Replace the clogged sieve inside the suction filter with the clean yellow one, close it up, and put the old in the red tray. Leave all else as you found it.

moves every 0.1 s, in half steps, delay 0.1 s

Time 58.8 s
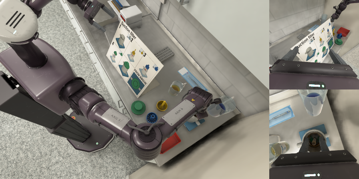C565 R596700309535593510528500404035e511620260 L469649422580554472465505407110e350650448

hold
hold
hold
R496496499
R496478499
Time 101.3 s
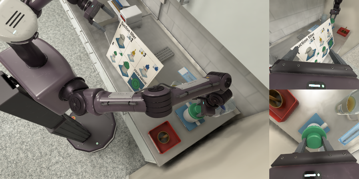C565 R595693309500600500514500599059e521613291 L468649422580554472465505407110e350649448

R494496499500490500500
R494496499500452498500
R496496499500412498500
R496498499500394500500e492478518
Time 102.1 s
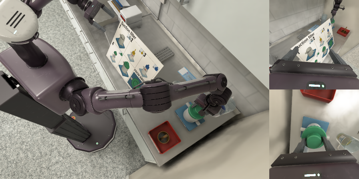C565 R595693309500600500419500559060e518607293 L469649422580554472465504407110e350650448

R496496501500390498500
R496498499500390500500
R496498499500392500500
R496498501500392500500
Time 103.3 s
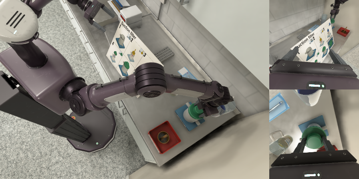C565 R595693309500600500531500405060e513598303 L469649422580554472465505407110e350650448

R496496501500390500500e503504503
R496496501500390500500
R496498501500398500500e502504502
R498498498500438500500
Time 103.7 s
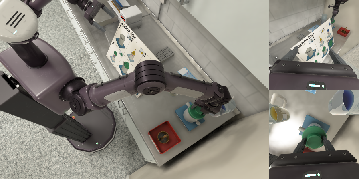C565 R595693309500600499591500459060e513598305 L469649422580554472465505407110e350650448

R498498498502478500500
hold
hold
R496496501500502500460
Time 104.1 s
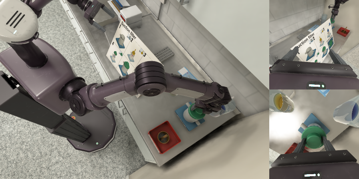C565 R595693309500600500597500477060e513598304 L469649422580554472465505407110e350649448

R496496501500502500460
R496498499500500500460
R496498499
R498498498500500498460
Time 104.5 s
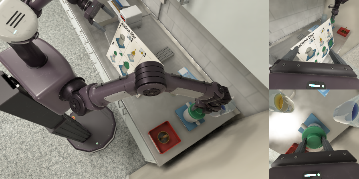C565 R595693309500600500597500476049e513598304 L469649422580554472465504407110e350649448

R498498500500500498490
R498498500500508500490
R498498500500546500490
R498498498500588498500
R498498498500608498500
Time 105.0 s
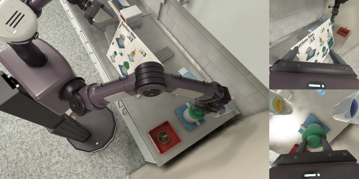C565 R595693309500600500592500462049e513598303 L468649422580554472465505407110e350649448

R498498498500610500500
R498498500500610500500
R498498500500610500500
R498498500500610500500
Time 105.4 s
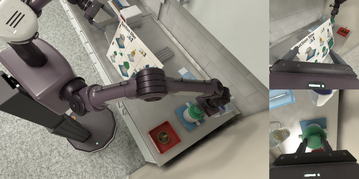C565 R595693309500600500535500406049e514599299 L468649422580554472465504407110e350650448

R498498500500610500500
R498498500500608500500
R498498498500608500500
R498498498500610500500
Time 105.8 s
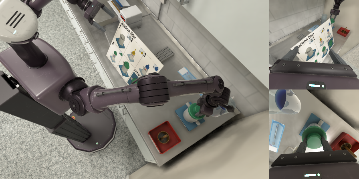C565 R595693309500600500454500411049e516602295 L468649422580554472465505407110e350650448

R498498498500610500500
R498498500500610500500
R498498500500610500500
R498498500500610500500
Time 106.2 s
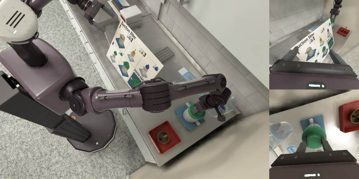C565 R595693309500600500403500475049e518607293 L468649422580554472465505407110e350649448

R498498500500610500500
R498498498500610500500
R498498498500608500500e508516506
R498498498500608500500e501506506
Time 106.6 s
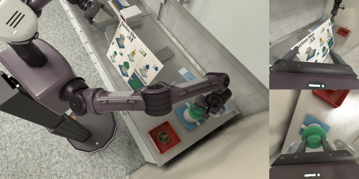C565 R595694309500600500417500555049e520612291 L468649422580554472465505407110e350649448

R498498500500610500500e500502508
R498498500500610500500e500502508
R498498500500602500500
R498498500500564500500
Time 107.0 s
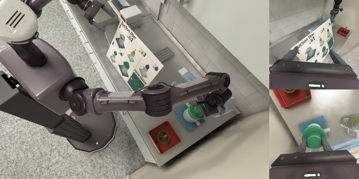C565 R595694309500600500485500599049e520612292 L468649422580554472465505407110e350649448

hold
R498498498500504498500
hold
hold
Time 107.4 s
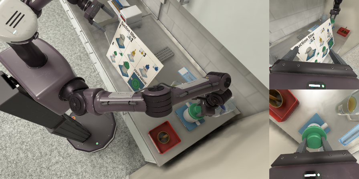C565 R595694309500600500514500599049e521613291 L468649422580554472465505407110e350649448

R498498500500498500511
hold
hold
hold
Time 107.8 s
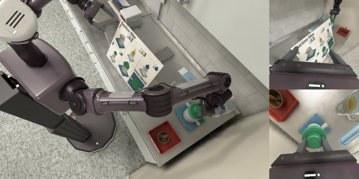C565 R595694309500600500514500599049e521613292 L468649422580554472465505407110e350649448

hold
hold
R494496499500492498500
R494496499500454498500
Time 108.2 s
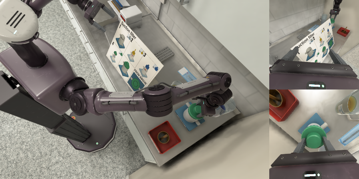C565 R595694309500600500513500599060e521613292 L469649422580554472465504407110e350649448

R496496499500412500500
R496498499500394500500
R496498501500392500500
R496498501500390500500
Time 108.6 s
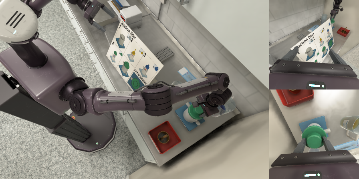C565 R595694309500600500459500591060e519610292 L468649422580554472465505407110e349649448

R496496499500390500500
R496496499500390500500
R496496499500390500500
R496498501500390500500
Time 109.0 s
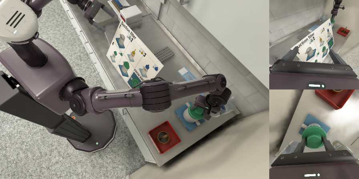C565 R595694309500600500405500531060e517606294 L469649422580554472465504407110e349649448

R496498501500390500500e491480523
R498496498500392498500
R496496499500392498500
R496498499500390500500
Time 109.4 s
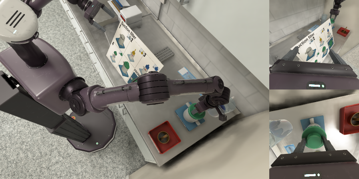C565 R595694309500600500413500450060e515601297 L469649422580554472465504407110e349649448

R498498500500390500500
R498498500500392500500
R496498499500392500500
R496498499502392500500
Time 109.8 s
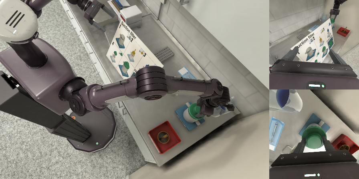C565 R595694309500600499479499402060e514598301 L469649422580554472465505407110e349649448

R496498501502390500500
R498496500500390500500
R498496498500390500500e503506505
R496498499500392500500e503506495
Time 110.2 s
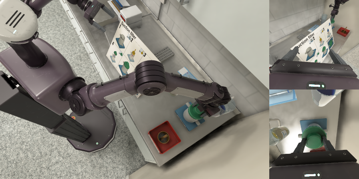C565 R595694309500600500559500419060e513598305 L468649422580554472465505407110e349649448

R496498499500392500500
R496498501500390500500e503504503
R498498500500390500500e503504497
R496498501500390500500e504504499
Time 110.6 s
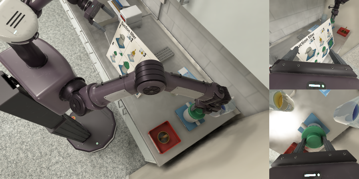C565 R595694309500600500599500489060e513598305 L469648422580554472465505407110e350649448

R496496501500396500500
R496496501500436500500
R498498498500478500500e503506497
R498498498
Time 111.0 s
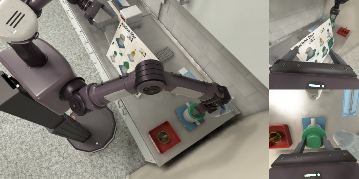C565 R595694309500600500584500555060e513598306 L469649422580554472465505407110e350649448

hold
hold
R496498501500502500493
hold
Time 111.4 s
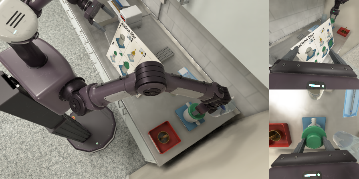C565 R595694309500600500583500556060e513598304 L469649422580554472465505407110e350649448

hold
hold
R496496499500500500493
hold
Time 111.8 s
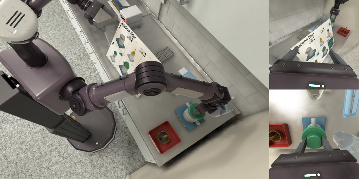C565 R595694309500600500583500556053e513598304 L469649422580554472465505407110e350649448

R498496500500500498493
hold
R498496500500506500493
R498496500500546500504
R498496500500588500500
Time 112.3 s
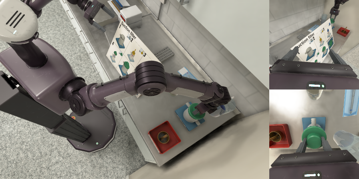C565 R595694309500600500586500550049e513598304 L468649422580554472465505407110e350649448

R498498500500606498500
R498498500500610498500
R498498500500610500500
R498500500500610498500
